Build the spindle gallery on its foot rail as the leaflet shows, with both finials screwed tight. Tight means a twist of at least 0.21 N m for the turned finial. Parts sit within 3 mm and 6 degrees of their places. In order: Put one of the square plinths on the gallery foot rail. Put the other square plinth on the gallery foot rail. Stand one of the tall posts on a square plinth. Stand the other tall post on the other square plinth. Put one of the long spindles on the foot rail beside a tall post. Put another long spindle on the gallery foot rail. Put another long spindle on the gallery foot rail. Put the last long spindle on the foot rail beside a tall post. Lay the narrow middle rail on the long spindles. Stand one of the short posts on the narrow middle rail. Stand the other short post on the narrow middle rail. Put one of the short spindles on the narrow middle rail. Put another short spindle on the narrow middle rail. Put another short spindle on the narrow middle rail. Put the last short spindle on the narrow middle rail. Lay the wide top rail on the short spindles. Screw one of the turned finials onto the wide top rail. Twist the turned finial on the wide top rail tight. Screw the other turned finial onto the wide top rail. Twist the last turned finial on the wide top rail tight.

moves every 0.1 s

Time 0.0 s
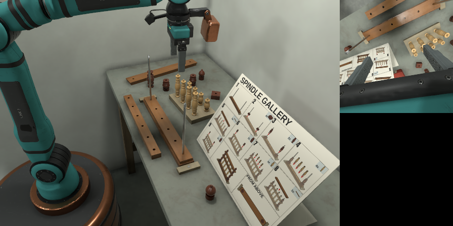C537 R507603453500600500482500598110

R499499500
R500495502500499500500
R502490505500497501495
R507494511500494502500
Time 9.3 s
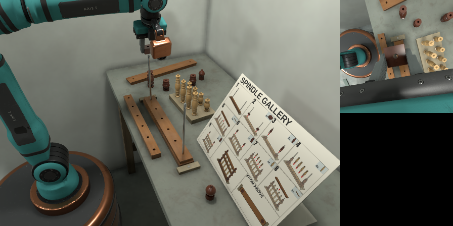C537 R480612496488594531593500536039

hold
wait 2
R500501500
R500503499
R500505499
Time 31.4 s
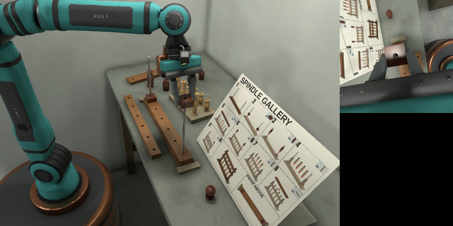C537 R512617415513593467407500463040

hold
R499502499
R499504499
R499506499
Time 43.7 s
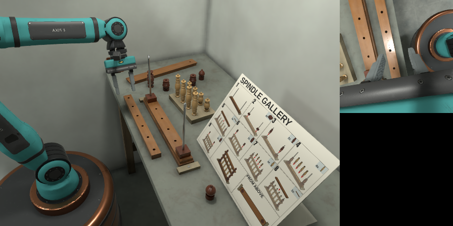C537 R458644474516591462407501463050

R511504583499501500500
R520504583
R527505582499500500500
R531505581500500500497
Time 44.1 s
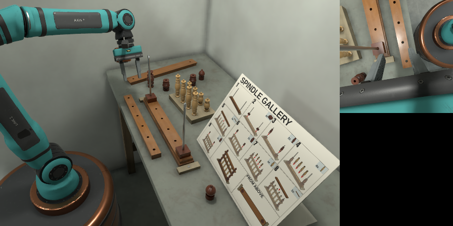C537 R464645500516590460407500464050

R533505580500500500500
R532504576500500500500
R530505568
R524508554499500499500
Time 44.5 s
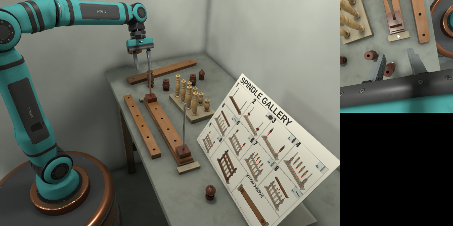C537 R474647525516590460407500464047

R516513537
R509514521
R504510509
hold
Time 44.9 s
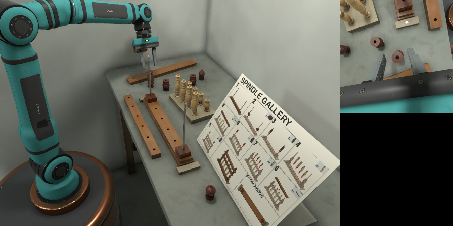C537 R478651534516590459407500464047

hold
hold
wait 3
R500498498
hold
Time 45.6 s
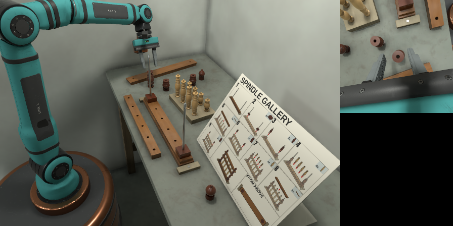C537 R478651535516590459407500464047

hold
hold
hold
R499508499
R499517499
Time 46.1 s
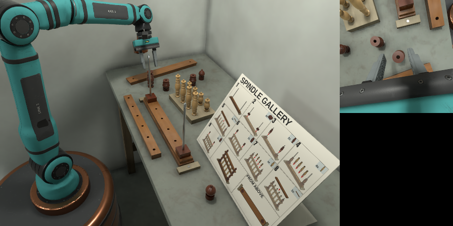C537 R478652535516590459407500464047

R499525499
R499527499
R499526499
R499522499
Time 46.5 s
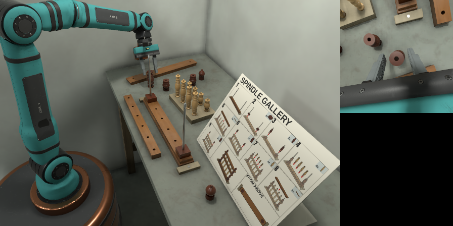C537 R478661535516590459407500464047

R499514499
hold
hold
hold
R500499499501499500460
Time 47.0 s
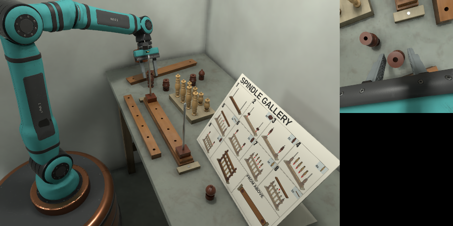C537 R478664535516590459407500464047

R500499499500499500460
R499499499500500500460
R499499499500500500468
hold
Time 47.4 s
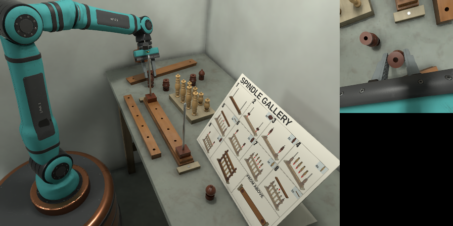C537 R478664535517590459407500463031

hold
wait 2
R499486499
R499471499
R500450499
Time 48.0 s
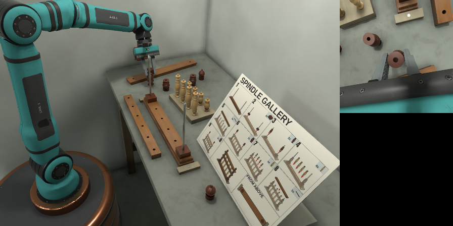C537 R478659535516590459407500463031

R500435497
R500423496
R499417493
R499414490
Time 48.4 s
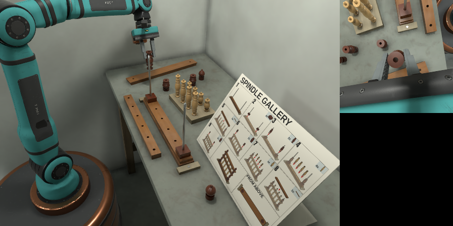C537 R478635534517590460407500463031

R500414487
R501414481
R501417474
R501426462
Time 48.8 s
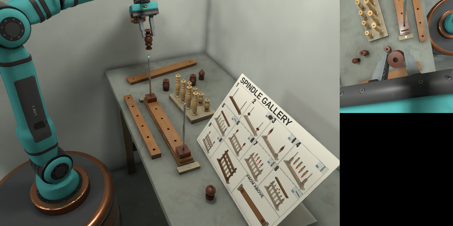C537 R479608528516590460407500463031

R502438451
R503457438
R504475430
R503489431
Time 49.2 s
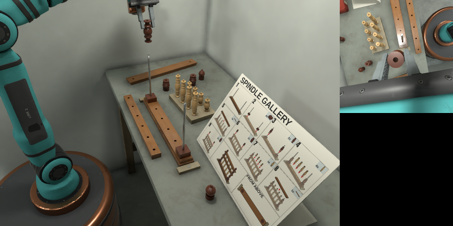C537 R480595508516590460407500463031

R503497440
R501507457
R501515474
R500514488
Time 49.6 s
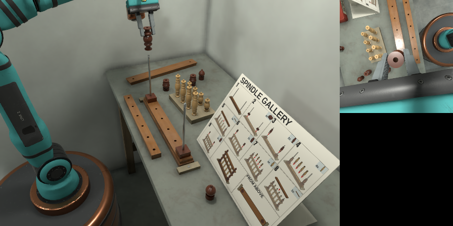C537 R481597495516590459407500463031

hold
hold
R499500499
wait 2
R499500499
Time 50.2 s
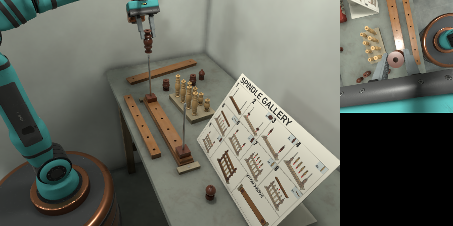C537 R481599494517590459407500463031

R499502498
R499505498
R499506498
R499506499
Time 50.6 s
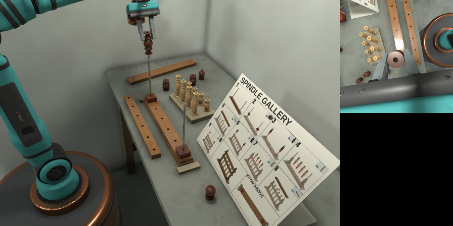C537 R481601494517590459407500463031

R499506499
R499507499
R499507499
R499507500
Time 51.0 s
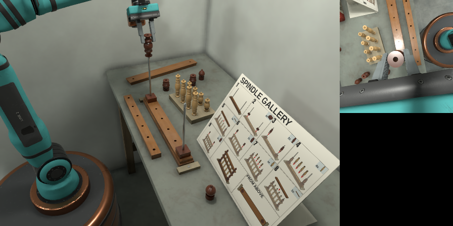C537 R481603494516590459407500463031

R499506499
R499506499
R499506499
R499506499
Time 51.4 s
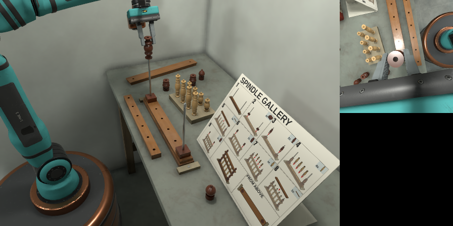C537 R481606494516590459407500463031

R499505499
R499504499
hold
R499501499
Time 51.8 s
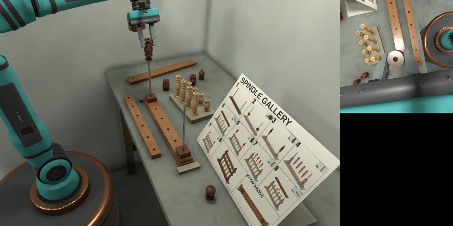C537 R481607494516590459407500463031

hold
hold
hold
R499511499
R499525499
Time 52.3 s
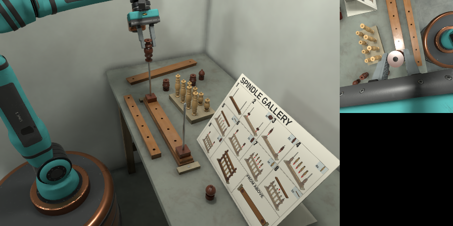C537 R481609494517590459407500463031

R499543499
R499556499
R499566499
R499570498
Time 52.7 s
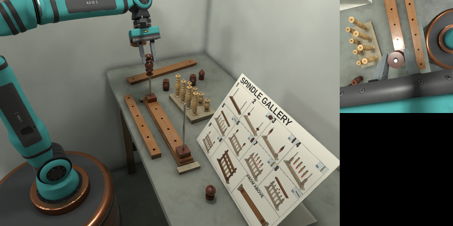C537 R481627494516590459407500463031

R499569498
R499564498
R499552499
R499539499
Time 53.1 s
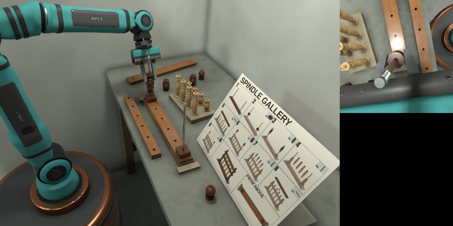C537 R481647494516590459407500463031

R499523499
hold
hold
hold
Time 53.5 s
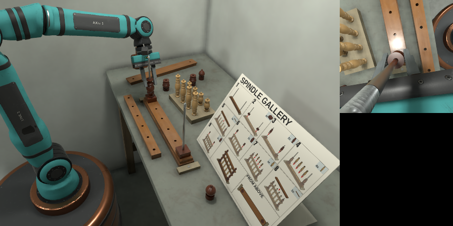C537 R481651494517590459407500463031

R499500499500500500518
hold
hold
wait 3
R500487499
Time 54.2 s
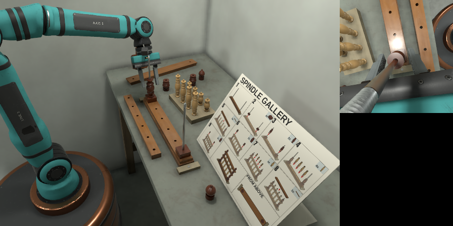C537 R481651494516590459407500463049

R500473499
R500453499
R499439498
R501429497500499500500
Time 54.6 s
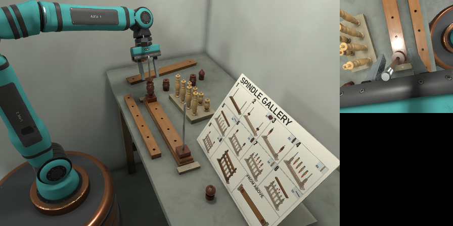C537 R481640494516590459407500463049

R502427494500498500500
R504439490500497500500
R508456485500495500503
R517483483500494500500
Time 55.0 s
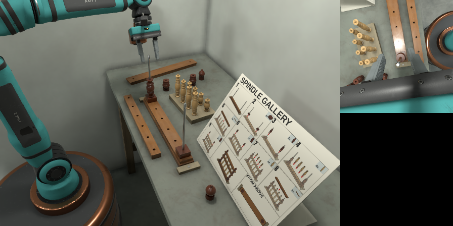C537 R483619492518590460408500460052

R529506483500493500496
R547519490499492500500
R562523498499493500500
R573521505500494500500
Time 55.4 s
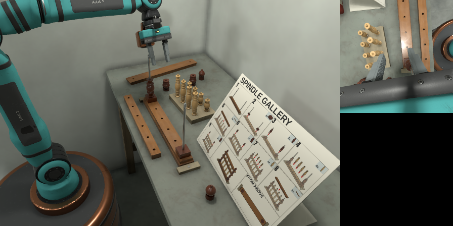C537 R496623488520590462412500453048

R578519510500495499500
R580516513500495499500
R580514515500495499500
R580513516500496499500
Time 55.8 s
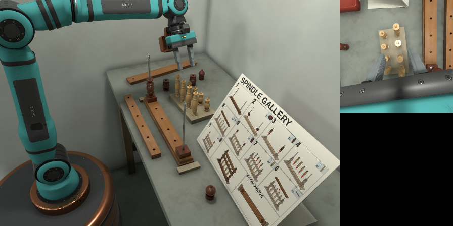C537 R521629492522590463415500448048

R580512517500496499503
R581511517500497499500
R581511518500497499497
R581511518500497499500
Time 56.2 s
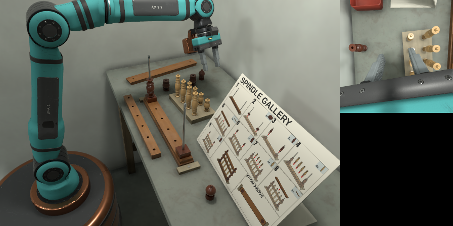C537 R547633498523590464416500445049

R580511518500497499500
R579512517500497499500
R576516517500496499500
R565525514
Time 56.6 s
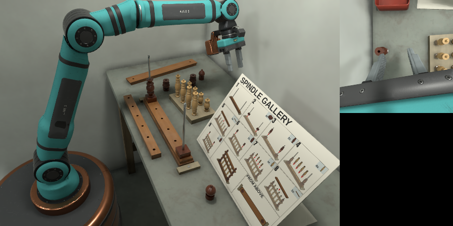C537 R570636503524590464418500443047

R551534511
R532536507
R517532503500499499500
R506521501
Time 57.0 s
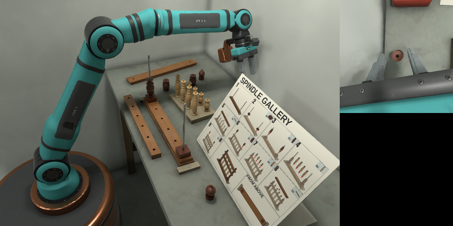C537 R586647507525590465419500441047

hold
hold
hold
R499499499
hold
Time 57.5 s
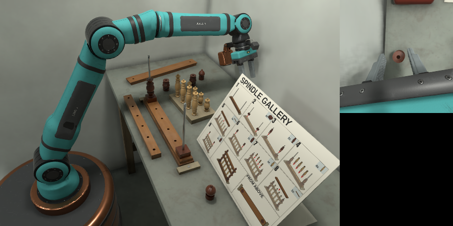C537 R587651507526590465420500441047

R499503499
R499512499
R499520499
R498527499
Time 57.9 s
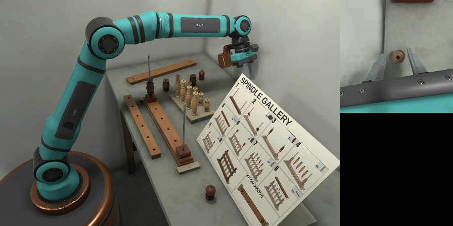C537 R587653507526590465420500441047

R498527499
R498525499
R499518499
R499510499
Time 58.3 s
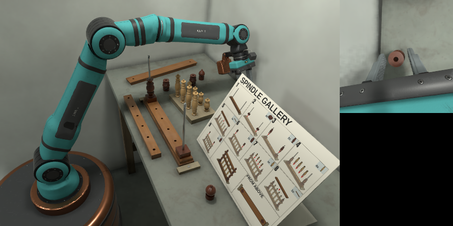C537 R587663507526590465420500441047

hold
hold
hold
R499499500500500500460
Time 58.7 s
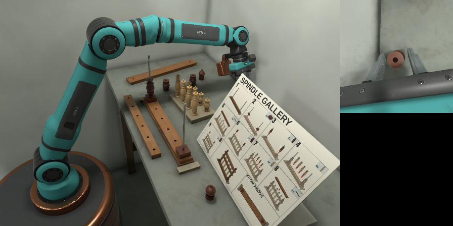C537 R587664507526590465420500441047

R499499500500500500460
R499498499500500500460
R500498499500500500490
R500498499500500500490
R499499499500500500490
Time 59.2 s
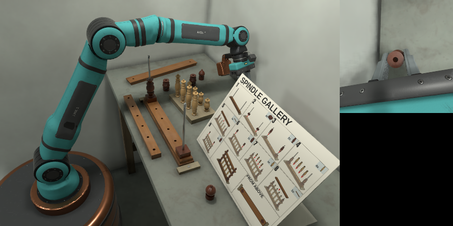C537 R587664507526590465420500441031

R499499499
hold
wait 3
R499486498
R497474496
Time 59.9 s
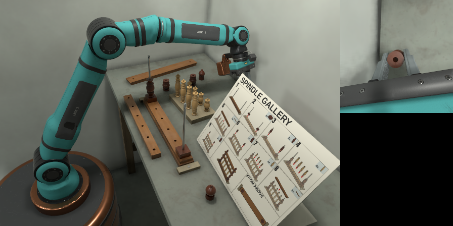C537 R587663507526590465420500441031

R488462485
R478458473
R467456459
R460454450
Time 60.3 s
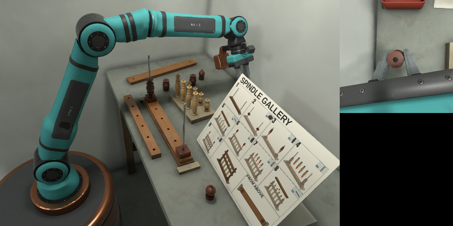C537 R580650498526590465420500440031

R456454445
R455455442
R454455442
R454455442
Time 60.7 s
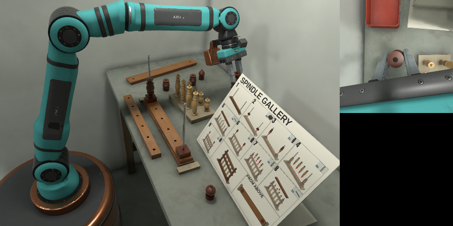C537 R566636479526590465420500440031

R453455443
R453455442
R453455442
R453455442
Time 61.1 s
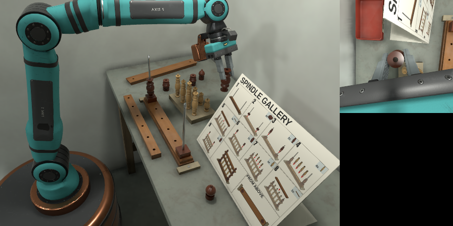C537 R551621461526590465420500440031

R454455442
R453455442
R454455443
R453455443
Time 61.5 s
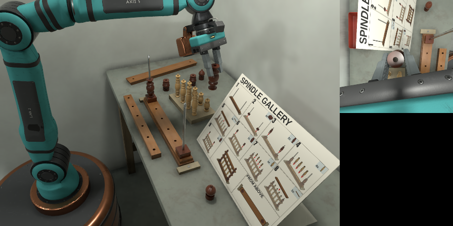C537 R536607442526590465420501440031

R454455443
R454456443
R456460445
R459467449
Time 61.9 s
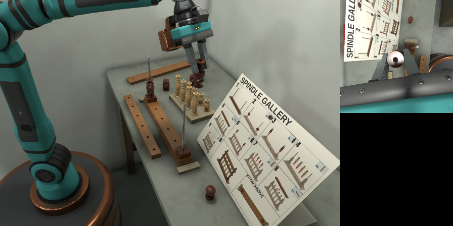C537 R522594424526590465420500440031

R466485458
R474504469
R484520481
R490525490
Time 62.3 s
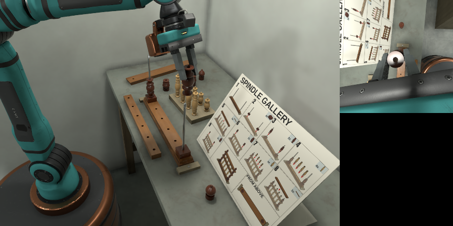C537 R514595414526590465420500440031

R495519496
hold
hold
hold
